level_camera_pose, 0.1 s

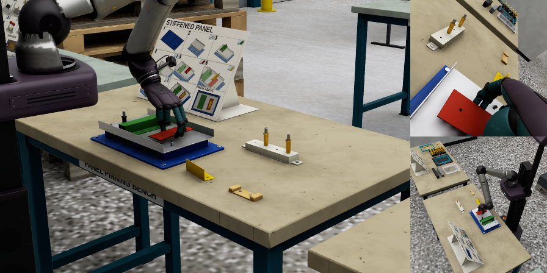R -105 595 1785, 3 100 -2, 68 -3 -73, 48, tips 14 14 125, 24 77 125, 7 77 125, -10 42 58, -22 41 53. Camera 653, -1 32 95, 100 2 0
R474649696503600498568497427048t500500500i500500500m500500500r500500500l500500500

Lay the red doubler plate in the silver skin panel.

R474649697503600498567497426033t500508499i500497500m500496499r500499500l501499501
